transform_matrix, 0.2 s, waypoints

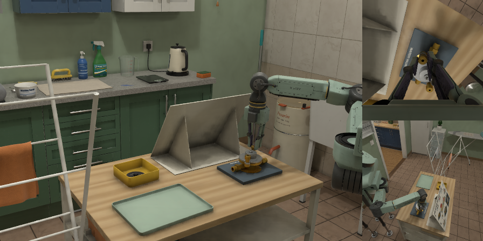R 630 -244 102, 0 0 -100, -100 4 0, 21. Base. Camera 95 1178 681, 50 -81 -31, -85 -53 3
matrix: -0.040 -0.999 -0.001 0.630 -0.999 0.040 -0.001 -0.244 0.001 0.001 -1.000 0.102; gripper: 0.021
base: 0.000 0.000 0.000

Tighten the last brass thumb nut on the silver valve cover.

matrix: -0.082 -0.997 -0.001 0.630 -0.997 0.082 -0.001 -0.243 0.001 0.001 -1.000 0.102; gripper: 0.000
